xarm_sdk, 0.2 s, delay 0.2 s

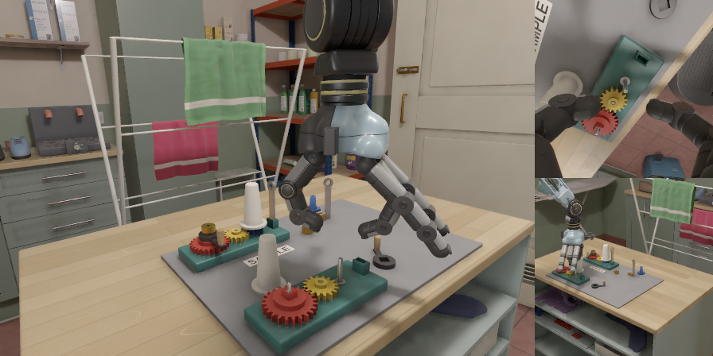R 638 -99 968, -1 0 -100, -100 -9 1, 49, tips 0 -38 159, 30 124 157, 0 35 161, -30 124 157. Camera 502 322 1163, 50 -83 -26, -86 -51 -3
arm.set_servo_cartesian([638.2, -99.1, 968.0, 179.7, -0.1, -85.1])
arm.set_gripper_position(274)
arm.move_thumb(0.0, -37.6, 159.2)
arm.move_index(30.3, 124.1, 157.5)
arm.move_middle(0.0, 34.8, 160.7)
arm.move_ring(-30.3, 123.9, 157.3)

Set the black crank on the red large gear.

arm.set_servo_cartesian([603.8, -192.4, 941.7, 179.8, -0.2, -78.4])
arm.move_thumb(0.0, -38.1, 159.7)
arm.move_index(30.3, 124.8, 156.9)
arm.move_middle(0.0, 34.7, 160.5)
arm.move_ring(-30.3, 123.9, 157.5)
